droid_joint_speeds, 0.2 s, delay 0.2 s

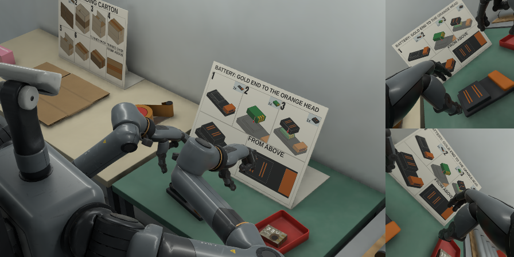R joints 52 53 -63 128 16 -84 70, 563 -69 146, 31 -12 -94, 94 17 28, 62, tips 17 8 124, 27 86 125, 6 86 124, -13 40 66. L joints 10 25 -21 133 13 -89 35, 515 140 104, 10 -13 -99, -99 9 -11, 77, tips 17 -1 124, 28 -95 125, 6 -94 124, -13 -41 61. Torso joints 638. Camera -312 -972 1173, 51 64 -57, 76 -65 -5

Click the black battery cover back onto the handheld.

[0.00, 0.00, 0.00, 0.00, 0.00, 0.00, 0.00, 0.35, 0.000, 0.000, 0.000, 0.000, 0.000, 0.000, 0.000, 0.000, 0.000, 0.000, 0.000, 0.000, -0.01, 0.31, 0.02, 0.03, -0.23, 0.12, -0.29, 0.12, 0.000, 0.000, 0.000, 0.000, 0.000, 0.000, 0.000, 0.000, 0.000, 0.000, 0.000, 0.000, 0.000]
